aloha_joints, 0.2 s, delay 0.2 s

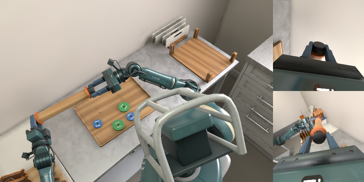R joints 45 37 -34 101 -84 49 -27, 544 -64 291, 38 90 -23, 90 -41 -14, 50. L joints 31 35 -28 96 -147 22 -66, 652 192 228, 91 -40 -8, 16 18 97, 39. Torso joints 457. Base. Camera -37 241 1148, 41 -41 -81, -73 -68 -2
[0.537, 0.607, -0.487, 1.684, -2.558, 0.388, -1.152, 0.35, 0.781, 0.646, -0.591, 1.766, -1.473, 0.850, -0.468, 0.45, 0.457, 0.000, 0.000, 0.000]

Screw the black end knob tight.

[0.534, 0.605, -0.482, 1.686, -2.553, 0.387, -1.144, 0.25, 0.763, 0.624, -0.555, 1.758, -1.480, 0.879, -1.455, 0.45, 0.457, 0.000, 0.000, 0.000]
